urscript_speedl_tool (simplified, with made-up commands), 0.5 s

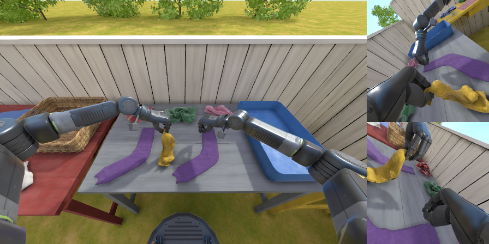R 103 520 443, -19 97 15, -76 -24 60, 0, tips 14 43 123, 22 51 126, 4 50 126, -13 51 122, -27 53 110. L -88 466 394, 14 99 4, -96 15 -25, 1, tips 15 -34 124, 21 -51 126, 2 -49 126, -12 -47 122, -27 -49 109. Base. Head 0 43. Camera 1386, 0 71 70, 100 0 0

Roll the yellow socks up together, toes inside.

right: speedl(in_tool([0.000, 0.000, 0.000, 0.00, 0.00, 0.00]), a=5)
right: rq_move(254)
right: set_thumb([0.000, 0.000, 0.000])
right: set_index([0.000, 0.000, 0.000])
right: set_middle([0.000, 0.000, 0.000])
right: set_ring([0.000, 0.000, 0.000])
right: set_little([0.000, 0.000, 0.000])
left: speedl(in_tool([0.075, -0.012, -0.151, 0.22, 0.03, 0.18]), a=5)
left: rq_move(255)
left: set_thumb([0.000, 0.000, 0.000])
left: set_index([0.000, 0.000, 0.000])
left: set_middle([0.000, 0.000, 0.000])
left: set_ring([0.000, 0.000, 0.000])
left: set_little([0.000, 0.000, 0.000])
set_base([0.000, 0.000, 0.000])
set_head([0.00, 0.00])
